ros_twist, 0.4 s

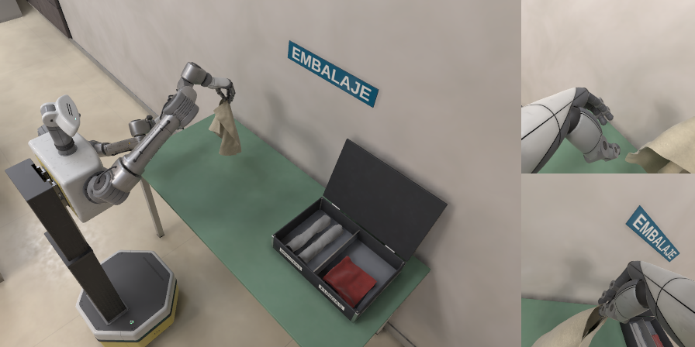R 789 -72 477, 20 -12 -97, 84 -50 23, 0, tips 17 39 136, 26 53 136, 6 54 136, -11 51 132. L 642 138 273, 66 -67 -34, -72 -70 -1, 44, tips 14 -20 135, 25 -81 136, 7 -80 135, -12 -81 131. Base. Camera -159 -1231 1603, 48 47 -75, 72 -70 2

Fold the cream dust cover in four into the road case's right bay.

right_twist: {linear: {x: 0.000, y: 0.000, z: 0.000}, angular: {x: 0.00, y: 0.00, z: 0.00}}
right_gripper: {position: 0.000}
right_thumb: {thumb_x: 0.000, thumb_y: 0.000, thumb_z: 0.000}
right_index: {index_x: 0.000, index_y: 0.000, index_z: 0.000}
right_middle: {middle_x: 0.000, middle_y: 0.000, middle_z: 0.000}
right_ring: {ring_x: 0.000, ring_y: 0.000, ring_z: 0.000}
left_twist: {linear: {x: 0.001, y: 0.000, z: -0.001}, angular: {x: 0.00, y: 0.00, z: 0.00}}
left_gripper: {position: 0.044}
left_thumb: {thumb_x: 0.000, thumb_y: 0.000, thumb_z: 0.000}
left_index: {index_x: 0.000, index_y: 0.000, index_z: 0.000}
left_middle: {middle_x: 0.000, middle_y: 0.000, middle_z: 0.000}
left_ring: {ring_x: 0.000, ring_y: 0.000, ring_z: 0.000}
cmd_vel: {linear: {x: 0.000, y: 0.000}, angular: {z: 0.000}}
